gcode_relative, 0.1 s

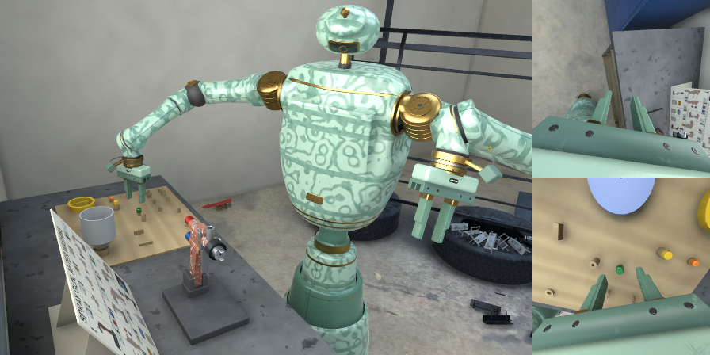R 374 -585 78, 1 0 -100, 17 -99 0, 50. L 416 403 332, 34 0 -94, 72 -64 26, 34. Base. Camera 1148 578 708, -74 -56 -37, -62 78 4

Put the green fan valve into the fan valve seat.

T1 G91 G1 X-2.4 Y1.0 Z-10.6 A0.0 B0.2 C0.2 S31.4
